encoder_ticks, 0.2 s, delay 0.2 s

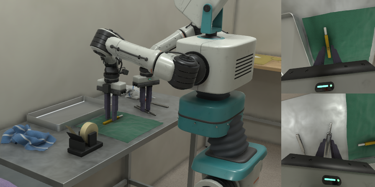R joints 108 34 -125 100 -79 63 -102, 464 -182 838, 0 0 -100, 32 95 0, 22. L joints 104 8 -121 77 -68 65 -29, 503 35 844, 0 0 -100, -100 -1 0, 26. Torso joints 334. Base. Camera -536 1354 1446, 53 -80 -28, -82 -57 3
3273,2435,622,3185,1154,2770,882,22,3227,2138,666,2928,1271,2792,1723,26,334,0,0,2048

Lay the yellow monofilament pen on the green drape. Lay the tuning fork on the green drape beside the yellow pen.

3310,2437,642,3192,1185,2807,939,15,3271,2170,693,2951,1292,2830,1711,26,334,0,0,2048
